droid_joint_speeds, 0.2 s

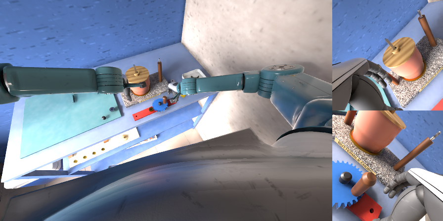R joints 61 42 -94 98 23 -51 72, 484 -168 47, 0 0 -100, 98 19 0, 55, tips 15 12 124, 23 82 125, 7 82 125. L joints 90 24 -107 112 42 -80 104, 465 66 188, 1 -1 -100, -99 -10 -1, 55, tips 15 -12 124, 24 -82 125, 6 -81 125. Torso joints 408. Base. Camera 100 -17 625, 46 -13 -88, -27 -96 0

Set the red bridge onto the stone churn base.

[0.00, 0.00, 0.00, 0.01, 0.00, -0.01, 0.00, 0.43, 0.000, 0.000, 0.000, 0.000, 0.000, 0.000, 0.000, 0.000, 0.000, -0.42, -0.05, -0.32, -0.04, -0.53, 0.02, 0.46, 0.43, 0.000, 0.000, 0.000, 0.000, 0.000, 0.000, 0.000, 0.000, 0.000, -0.001, 0.000, 0.000, 0.00]
